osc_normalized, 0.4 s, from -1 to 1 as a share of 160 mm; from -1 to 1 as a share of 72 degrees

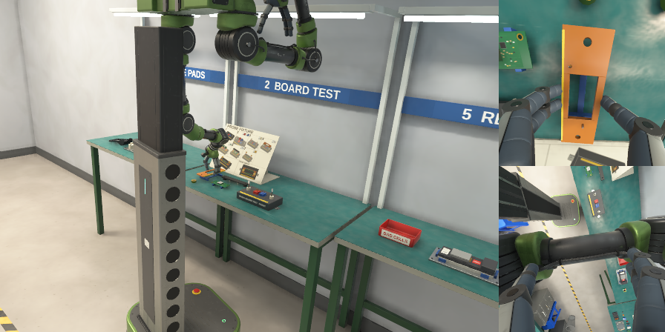R 266 -212 1620, 0 0 -100, 100 0 0, 126, tips 0 -75 146, 12 74 147, -12 74 147. L 395 396 839, 0 0 -100, -16 99 0, 52, tips 0 35 145, 12 -35 147, -12 -35 146. Base. Camera -719 -1320 1572, 60 73 -32, 79 -61 6

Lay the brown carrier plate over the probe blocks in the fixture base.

[0.000, 0.000, 0.000, 0.000, 0.000, 0.000, -1.00, 0.000, 0.000, 0.000, 0.000, 0.000, 0.000, 0.000, 0.000, 0.000, 0.032, -0.466, 0.307, 0.002, -0.001, -0.214, 0.41, 0.000, 0.000, 0.000, 0.000, 0.000, 0.000, 0.000, 0.000, 0.000, 0.000, 0.000, 0.000]
